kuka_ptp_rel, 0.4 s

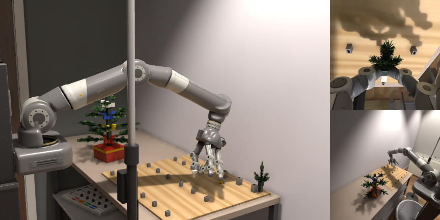R joints 9 63 -4 55 -41 104 42, 655 -173 870, -43 -12 -89, 11 -99 8, 5, tips 0 -16 175, 30 103 174, 0 12 177, -30 103 173. Torso joints 737. Base. Camera -204 -1408 1436, 48 85 -21, 87 -49 1

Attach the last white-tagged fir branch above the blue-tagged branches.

PTP_REL {A1 -2.35, A2 -3.49, A3 0.23, A4 4.05, A5 1.51, A6 0.28, A7 4.08}
GRIP(0.0)
SET_ring({ring_x 0.0, ring_y -4.3, ring_z 1.2})
